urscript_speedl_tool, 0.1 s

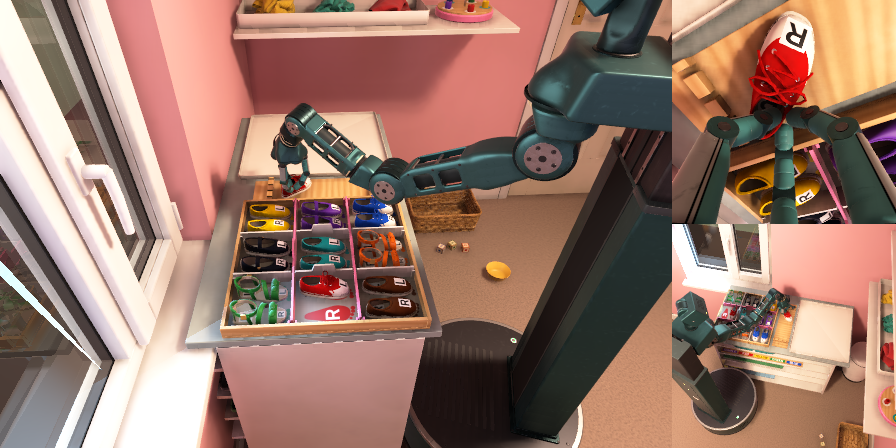R -130 710 1007, 0 100 0, 62 0 -78, 6, tips 0 -12 153, 10 6 153, -10 6 154. Base. Camera 758, 0 65 76, 100 1 0

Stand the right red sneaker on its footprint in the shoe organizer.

speedl(in_tool([0.000, 0.000, 0.000, 0.00, 0.00, 0.00]), a=5)
rq_move(255)
set_thumb([0.000, 0.000, 0.000])
set_index([0.000, 0.000, 0.000])
set_middle([0.000, 0.000, 0.000])
set_base([0.000, 0.000, 0.00])
